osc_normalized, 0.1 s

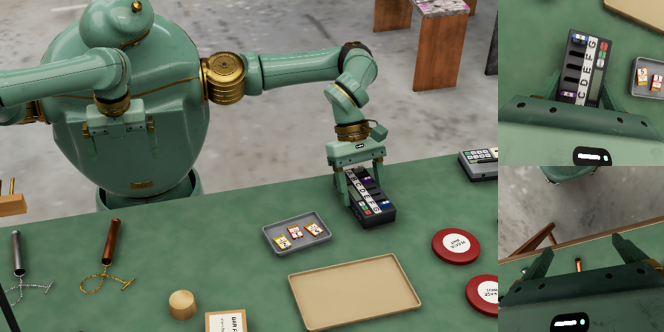R 412 4 965, -1 1 -100, 0 100 1, 110. L 540 481 885, 50 9 -86, 19 -98 1, 70. Camera 1515 144 1801, -77 8 -63, 14 99 -4

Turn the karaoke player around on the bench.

[0.006, 0.009, -0.001, 0.005, 0.006, -0.021, -1.00, -0.017, 0.003, 0.003, 0.006, -0.002, -0.209, -0.09]
